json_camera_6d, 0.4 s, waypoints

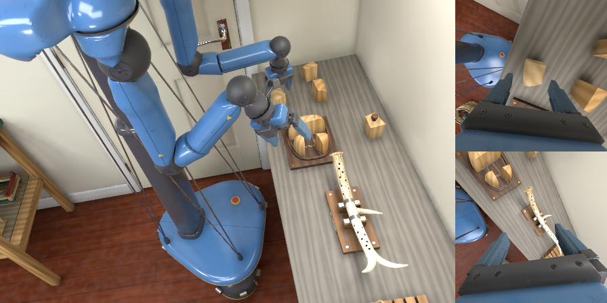R 172 -38 1028, 62 47 63, 75 -15 -64, 94. L 200 -245 1485, 9 52 85, 93 -34 11, 73. Base. Camera 1130, -17 -62 -77
{"right": {"position": [0.172, -0.038, 1.028], "rotation": [0.210, -0.871, 0.445, 0.754, -0.146, -0.641], "gripper": 0.094}, "left": {"position": [0.200, -0.245, 1.485], "rotation": [-0.351, -0.785, 0.510, 0.932, -0.344, 0.113], "gripper": 0.073}, "base": [0.000, 0.000, 0.000]}

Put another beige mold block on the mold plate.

{"right": {"position": [0.172, -0.038, 1.028], "rotation": [0.210, -0.871, 0.444, 0.755, -0.145, -0.640], "gripper": 0.094}, "left": {"position": [0.210, -0.209, 1.547], "rotation": [-0.360, -0.782, 0.508, 0.928, -0.354, 0.114], "gripper": 0.066}, "base": [0.000, 0.000, 0.000]}
